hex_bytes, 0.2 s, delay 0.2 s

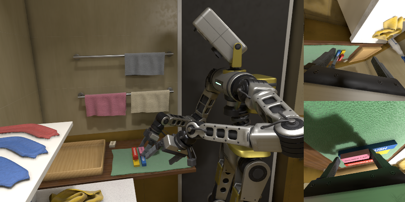R -68 534 1110, -56 82 -10, 18 0 -98, 92. L 21 417 783, -61 70 37, -78 -46 -42, 110. Base. Camera 571, -1 23 97, 100 3 0

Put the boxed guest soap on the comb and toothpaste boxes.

7F27FC7CC8008008002A2800800800800800800000800800800
